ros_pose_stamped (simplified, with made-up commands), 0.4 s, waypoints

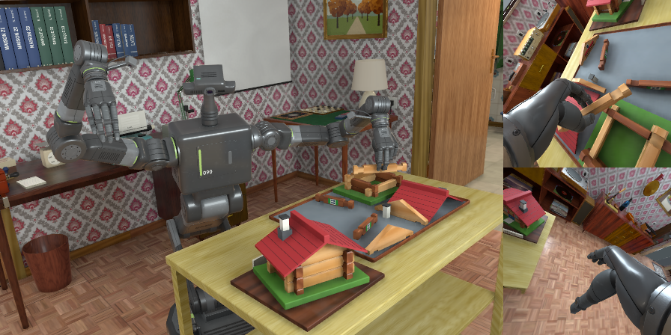R 432 -373 1208, 0 0 -100, 100 0 0, 96, tips 15 -12 123, 21 106 124, 4 106 125, -13 107 122, -28 104 102. L 401 514 941, -9 3 -100, -93 34 9, 13, tips 14 -32 124, 23 -60 125, 6 -60 125, -10 -43 56, -22 -42 51. Base. Camera 1613 -444 1445, -89 34 -31, 38 92 -7
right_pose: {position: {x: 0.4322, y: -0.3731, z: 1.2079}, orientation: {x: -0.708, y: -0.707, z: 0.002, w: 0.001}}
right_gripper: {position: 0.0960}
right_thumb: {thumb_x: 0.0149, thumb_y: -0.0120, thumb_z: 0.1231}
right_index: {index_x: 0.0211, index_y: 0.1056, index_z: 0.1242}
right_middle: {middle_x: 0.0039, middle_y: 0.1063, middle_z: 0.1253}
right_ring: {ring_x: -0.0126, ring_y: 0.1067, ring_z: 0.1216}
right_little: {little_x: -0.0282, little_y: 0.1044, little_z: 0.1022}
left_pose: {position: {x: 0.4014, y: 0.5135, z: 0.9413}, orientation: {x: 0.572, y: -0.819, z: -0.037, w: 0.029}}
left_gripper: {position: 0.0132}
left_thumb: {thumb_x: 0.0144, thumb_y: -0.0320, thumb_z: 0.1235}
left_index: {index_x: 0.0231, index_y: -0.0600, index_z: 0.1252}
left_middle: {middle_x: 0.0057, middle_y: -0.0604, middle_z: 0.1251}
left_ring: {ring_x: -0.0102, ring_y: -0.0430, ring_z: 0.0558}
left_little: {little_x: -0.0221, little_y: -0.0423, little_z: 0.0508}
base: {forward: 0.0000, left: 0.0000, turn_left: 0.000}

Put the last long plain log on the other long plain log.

right_pose: {position: {x: 0.4321, y: -0.3730, z: 1.2079}, orientation: {x: -0.708, y: -0.707, z: 0.002, w: 0.001}}
left_pose: {position: {x: 0.3747, y: 0.5537, z: 0.9378}, orientation: {x: 0.739, y: -0.672, z: -0.033, w: 0.038}}
left_gripper: {position: 0.0000}
left_thumb: {thumb_x: 0.0152, thumb_y: -0.0460, thumb_z: 0.1189}
left_index: {index_x: 0.0225, index_y: -0.0530, index_z: 0.1229}
left_middle: {middle_x: 0.0059, middle_y: -0.0534, middle_z: 0.1222}
left_ring: {ring_x: -0.0106, ring_y: -0.0424, ring_z: 0.0557}
left_little: {little_x: -0.0217, little_y: -0.0423, little_z: 0.0507}
base: {forward: -0.0001, left: 0.0001, turn_left: 0.000}
